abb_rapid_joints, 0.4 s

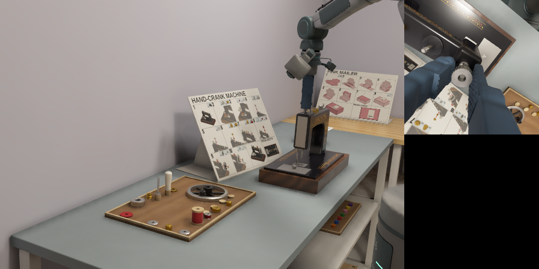R joints 58 25 92 0 64 -52, 327 -475 263, -1 1 -100, 10 99 1, 24. Torso joints 167. Base. Camera 498 1157 521, 10 -97 -23, -99 -11 5
MoveAbsJ [57.8,24.9,91.6,-0.4,64.0,-51.6], vmax, fine, tool0;
g_MoveTo 23.7;
Set_torso [167.1];
Set_base [0.0,0.0,0.0];

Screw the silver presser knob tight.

MoveAbsJ [57.4,26.2,89.5,0.1,64.7,2.0], vmax, fine, tool0;
g_MoveTo 18.9;
